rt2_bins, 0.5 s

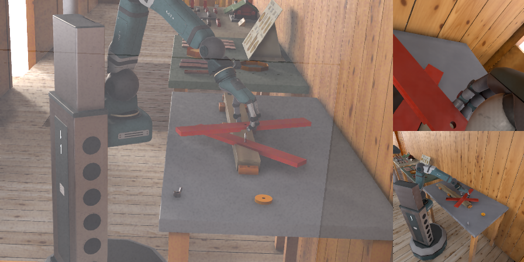R 239 -497 942, 14 -2 -99, 14 -99 4, 43, tips 16 17 124, 21 77 125, 4 73 124. Base. Camera -757 -1937 1509, 47 82 -32, 87 -49 5

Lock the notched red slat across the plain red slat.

0 138 147 128 128 128 135 179 128 128 128 128 128 128 128 128 128 128 128 128
